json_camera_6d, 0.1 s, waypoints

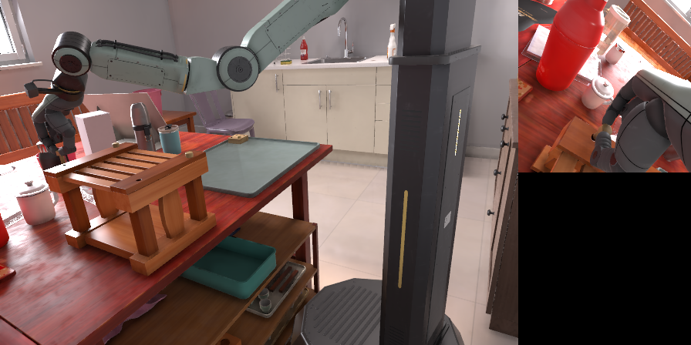R -479 -42 871, 7 92 37, -84 -15 52, 4, tips 22 39 129, 24 70 131, 8 54 76, -14 51 68. Base. Camera 469, -9 -93 -36
{"arm": {"position": [-0.479, -0.042, 0.871], "rotation": [-0.533, 0.350, -0.770, -0.843, -0.148, 0.517], "gripper": 0.004, "thumb": [0.022, 0.039, 0.129], "index": [0.024, 0.070, 0.131], "middle": [0.008, 0.054, 0.076], "ring": [-0.014, 0.051, 0.068]}, "base": [0.000, 0.000, 0.000]}

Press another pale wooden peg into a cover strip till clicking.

{"arm": {"position": [-0.480, -0.037, 0.874], "rotation": [-0.534, 0.352, -0.769, -0.843, -0.149, 0.517], "gripper": 0.000, "thumb": [0.023, 0.045, 0.127], "index": [0.025, 0.063, 0.128], "middle": [0.008, 0.054, 0.076], "ring": [-0.013, 0.051, 0.067]}, "base": [0.000, 0.000, 0.000]}
